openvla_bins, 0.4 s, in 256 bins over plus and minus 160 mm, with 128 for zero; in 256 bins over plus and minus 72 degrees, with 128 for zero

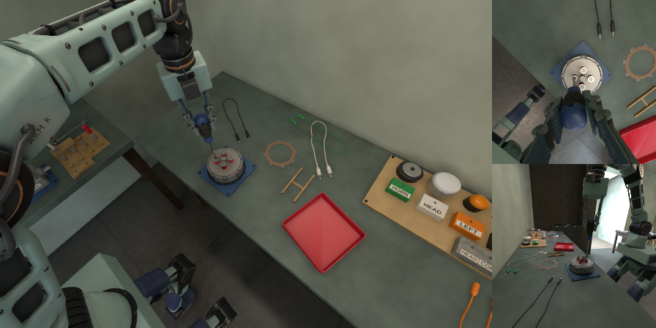R -116 -105 596, 9 54 83, 92 -37 14, 31. Base. Camera 689, -9 -53 -84

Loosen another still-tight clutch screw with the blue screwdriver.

129 128 128 120 81 54 2 128 128 128
